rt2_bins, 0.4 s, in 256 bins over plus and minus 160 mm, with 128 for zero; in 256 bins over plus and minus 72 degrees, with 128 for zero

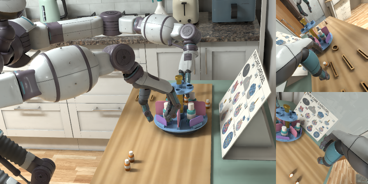R 802 -291 216, -1 0 -100, 96 29 -1, 36, tips 21 30 153, 34 86 154, 9 86 155. L 860 208 78, 0 -6 -100, 1 100 -6, 99, tips 21 2 154, 34 -118 155, 9 -119 154. Base. Camera 963 -1377 821, -18 89 -42, 98 16 -8

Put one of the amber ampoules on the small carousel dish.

0 128 128 128 128 128 128 177 128 128 128 128 128 128 128 128 128 128 128 105 128 128 128 98 128 118 128 128 139 128 128 140 128 128 128 128
